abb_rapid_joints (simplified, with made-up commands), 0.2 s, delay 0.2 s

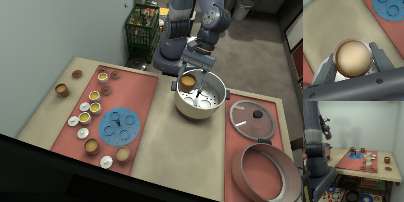R joints -27 4 107 -30 48 60, 441 103 259, 51 -16 -84, -28 -96 1, 59. Torso joints 476. Base. Camera 835 60 738, -50 -12 -86, -25 97 1
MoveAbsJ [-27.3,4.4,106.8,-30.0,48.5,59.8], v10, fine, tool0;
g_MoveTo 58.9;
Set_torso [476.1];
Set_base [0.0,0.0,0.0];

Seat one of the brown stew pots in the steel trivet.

MoveAbsJ [-35.1,12.7,114.6,-40.7,38.9,80.3], v300, fine, tool0;
g_MoveTo 49.5;
Set_base [-0.1,0.0,0.0];
